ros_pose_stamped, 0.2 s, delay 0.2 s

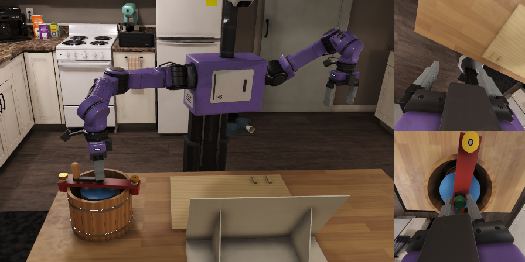R 497 -588 1074, -1 0 -100, 100 -5 -1, 35. L 478 325 1216, 0 0 -100, 0 -100 0, 94. Base. Camera 1561 -667 1695, -85 32 -41, 34 94 3
right_pose: {position: {x: 0.4971, y: -0.5879, z: 1.0741}, orientation: {x: -0.724, y: -0.690, z: 0.002, w: 0.004}}
right_gripper: {position: 0.0348}
left_pose: {position: {x: 0.4776, y: 0.3245, z: 1.2165}, orientation: {x: 1.000, y: -0.001, z: 0.002, w: 0.001}}
left_gripper: {position: 0.0940}
base: {forward: 0.0000, left: 0.0000, turn_left: 0.000}

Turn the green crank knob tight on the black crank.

right_pose: {position: {x: 0.4972, y: -0.5877, z: 1.0742}, orientation: {x: -0.273, y: -0.962, z: 0.004, w: 0.002}}
left_pose: {position: {x: 0.4776, y: 0.3240, z: 1.2165}, orientation: {x: 1.000, y: -0.001, z: 0.002, w: 0.001}}
base: {forward: -0.0001, left: 0.0000, turn_left: 0.000}
